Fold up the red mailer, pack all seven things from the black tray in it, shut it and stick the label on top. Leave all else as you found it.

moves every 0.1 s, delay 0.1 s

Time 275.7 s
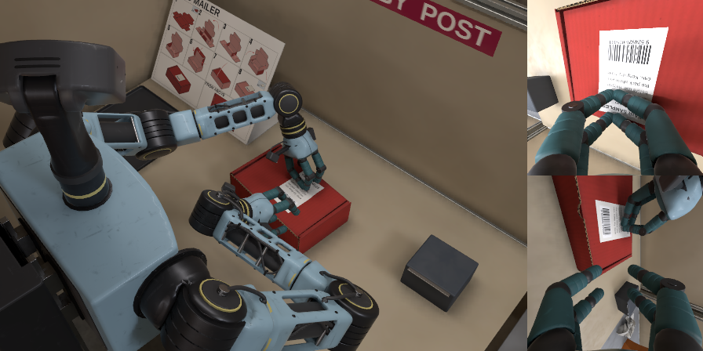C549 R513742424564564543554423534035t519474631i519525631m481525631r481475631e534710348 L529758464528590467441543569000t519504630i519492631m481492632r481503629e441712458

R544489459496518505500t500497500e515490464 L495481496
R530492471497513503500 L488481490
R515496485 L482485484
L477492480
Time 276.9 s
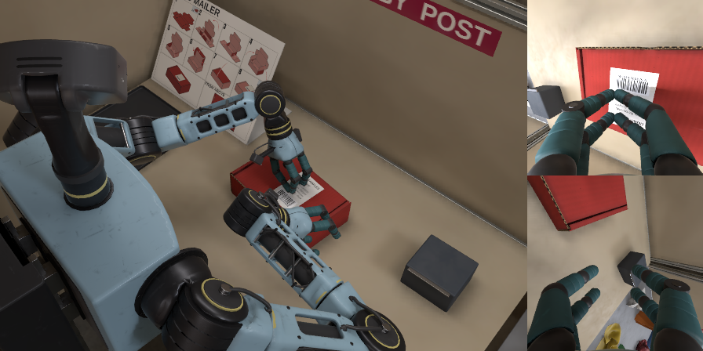C549 R530738409566571525566429525044t519470631i519530631m481530631r481470631e539707335 L520752456528590467441543569000t519505631i519493631m481493631r481506630e431719459

L488513491500503500500
L489516491i500504498
L494516495
L498513499
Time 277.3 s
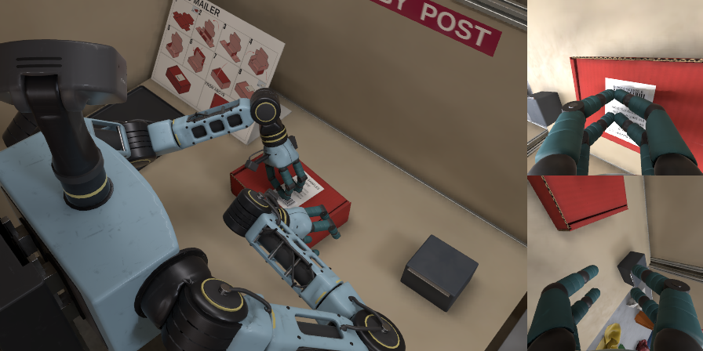C549 R530738409566571525566429525044t519470631i519530631m481530631r481470631e539707335 L517756454527590467443543570000t519505631i519493631m481493631r481506630e428721458

L499511499
Lt500499499
L499504499r500498499
L499503499t500496498i500509495m500509495r500494497
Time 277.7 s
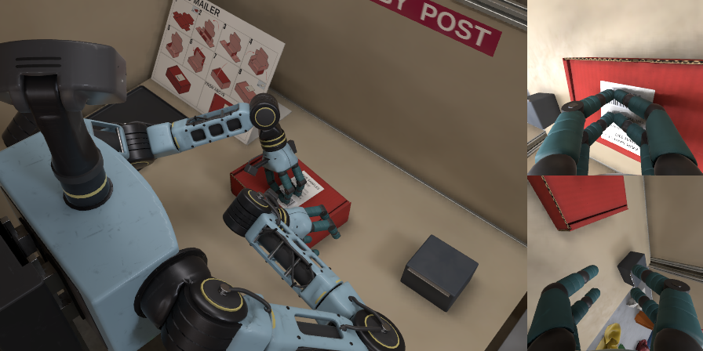C549 R530738409566571525566429525044t519470631i519530631m481530631r481470631e539707335 L517759454527590467443543570000t519505630i519492631m481492632r481505629e428722457

Lt500495498i500510495m500510495r500494497
hold
L499501499r500494498
L499496499i500510496
L498489500m500511496r500493498
L491477505501500501500t500497499i500507497m500508497r500496499
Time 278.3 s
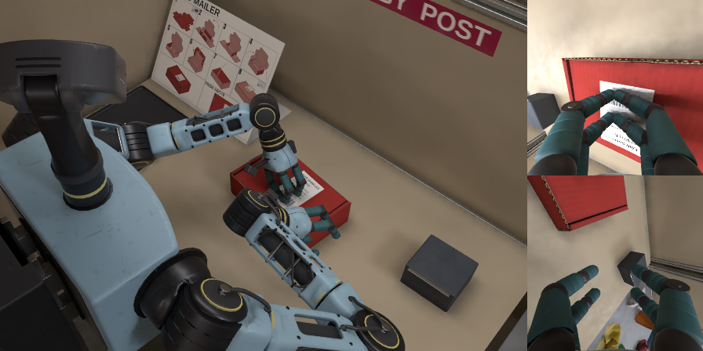C549 R530739409566571525566429525044t519470631i519530631m481530631r481470631e539707335 L517759454527590467443543570000t519505630i519493631m481493631r481504629e428722457

L482469512503500502500t500503500i500500499m500500499r500502500
L470468521505500504500t500507501i500496500m500496500r500506501
L462473529506500506500t500508501i500494500m500494500r500508501
L457477533507501507500i500494501m500494500r500507501
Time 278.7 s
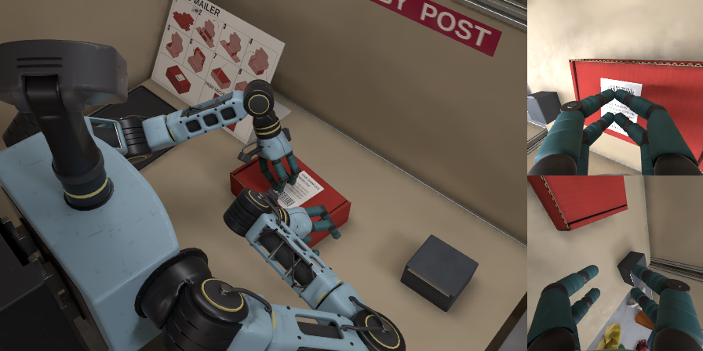C549 R530738409566571525566429525044t519470631i519530631m481530631r481470631e539707335 L512750458525592470442539571000t519508630i519492631m481492631r481507630e425720461

L455479534507501507500t500506500i500494500m500494500r500507500e471482526
L453479530508500507500t500508500i500492500m500492500r500508500e465473532
L451478526509500507500t500505500i500494500m500495500r500505500e460464534
L448477521509500508500t500512500i500487500m500487500r500513500e458461530
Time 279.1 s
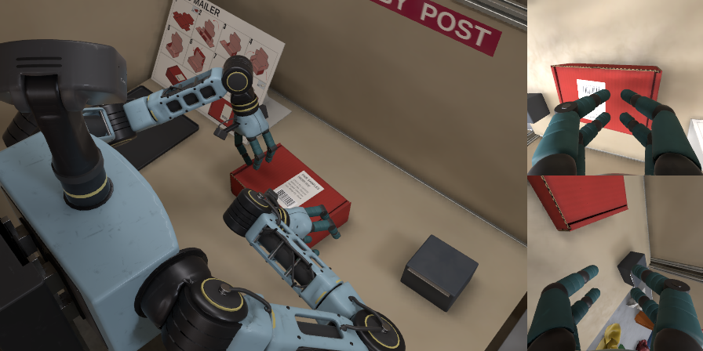C549 R530739409566571525566429525044t519470631i519530631m481530631r481470631e539707335 L496742470518596478440528575015t519516631i519485631m481485631r481515631e414714470

L449478518508500508500e460463523
L464485511505500506500e473474514
hold
Lr500501500
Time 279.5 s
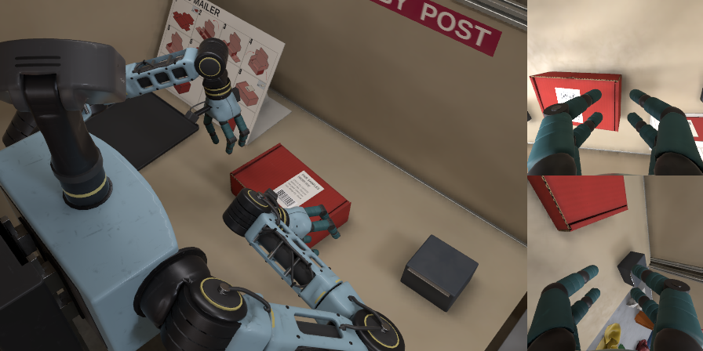C549 R530738409566571525566429525044t519470631i519530631m481530631r481470631e539707335 L479735477511599489438515577038t519527631i519473631m481473631r481527631e400702479

hold
hold
L499499499
hold
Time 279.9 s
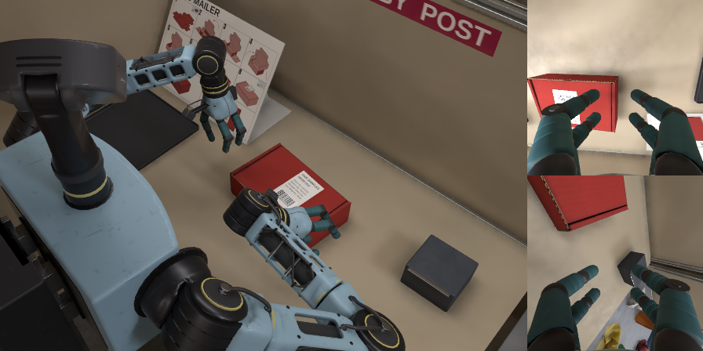C549 R530739409566571525566429525044t519470631i519530631m481530631r481470631e539707335 L478735478509599489438515577040t519528631i519472631m481472631r481528631e400701479

hold
hold
hold
hold
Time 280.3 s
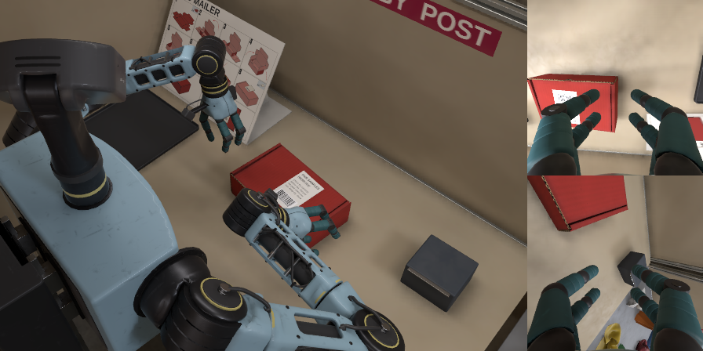C549 R530738409566571525566429525044t519470631i519530631m481530631r481470631e539707335 L478735478509599489438515577040t519528631i519472631m481472631r481528631e399701479

hold
hold
hold
hold
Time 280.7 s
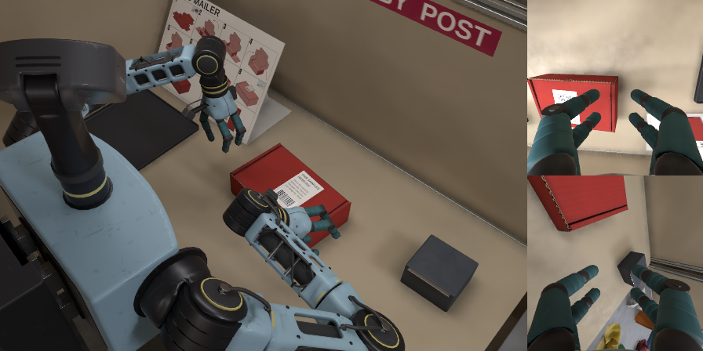C549 R530738409566571525566429525044t519470631i519530631m481530631r481470631e539707335 L478735478509599489438515577040t519528631i519472631m481472631r481528631e399701479

done
